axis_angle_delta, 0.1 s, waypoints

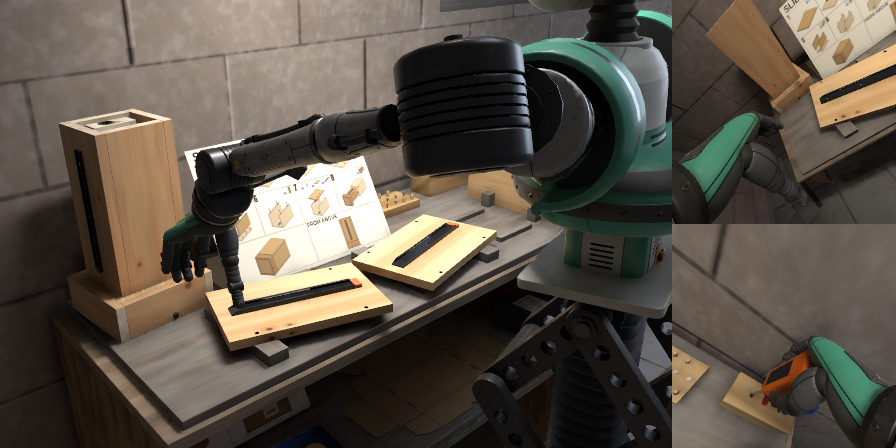R 580 -599 1050, 7 -3 -100, 97 -25 7, 37, tips 16 19 124, 21 71 125, 4 71 125, -13 71 122, -28 88 110. L 395 398 1040, -1 -1 -100, -97 26 1, 96, tips 15 12 123, 21 -106 124, 4 -106 125, -13 -107 122, -28 -104 102. Base. Camera -207 944 1454, 54 -75 -38, -82 -58 -3

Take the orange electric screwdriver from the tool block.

right position: 0.0 0.3 2.3; rotation: 0.45 -0.14 0.88 0.4; gripper: 2.2; thumb: 0.0 1.9 -0.4; index: 0.0 -1.0 -0.2; middle: 0.0 -0.5 -0.1; ring: 0.0 -0.2 -0.1; little: 0.0 0.1 0.0
left position: 0.0 0.0 0.0; rotation: 0.20 0.00 0.98 0.3
base: 0.0 0.0 0.0
